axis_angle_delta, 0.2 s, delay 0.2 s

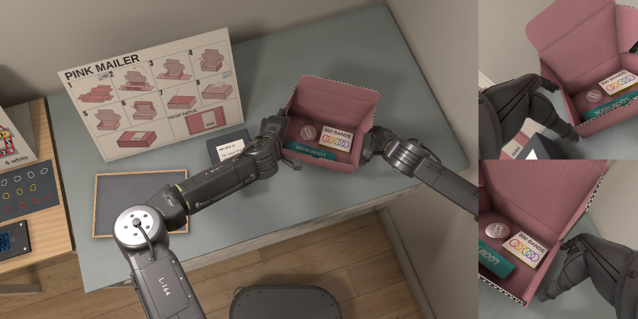R 595 -165 866, -3 25 -97, 97 -22 -9, 61, tips 13 -10 103, 13 89 104, 5 37 62, -9 33 56, -18 33 50. L 606 70 926, 14 -22 -97, -97 18 -18, 81, tips 13 11 103, 20 -88 105, 6 -90 105, -9 -34 56, -18 -33 50. Base. Camera 236 188 1888, 30 0 -95, 0 -100 0

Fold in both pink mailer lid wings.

right position: 0.0 1.0 2.3; rotation: -0.15 -0.84 -0.52 6.4; gripper: 6.0; thumb: 0.0 0.0 0.0; index: 0.0 0.0 0.0; middle: 0.0 0.0 0.0; ring: 0.0 0.1 0.0; little: 0.0 -0.1 0.0
left position: 4.1 3.8 1.0; rotation: -0.18 0.98 -0.08 10.9; index: 0.1 -0.1 0.0; middle: -0.1 0.0 0.0; ring: 0.0 0.0 -0.1; little: 0.0 0.0 0.0
base: 0.0 0.0 0.0
